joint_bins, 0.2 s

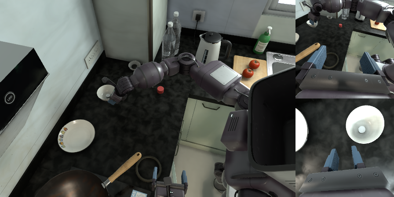R joints 129 64 -76 80 67 -67 -129, 956 -192 103, 54 1 -84, 1 -100 0, 37. L joints 30 89 39 142 -49 39 -33, 549 182 263, 20 -93 -30, -98 -19 -7, 94. Torso joints 18. Camera 538 435 1050, 19 -57 -80, -96 -29 -2

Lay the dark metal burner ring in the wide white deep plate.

131 135 123 161 120 130 145 102 128 128 129 128 128 128 129 255 127
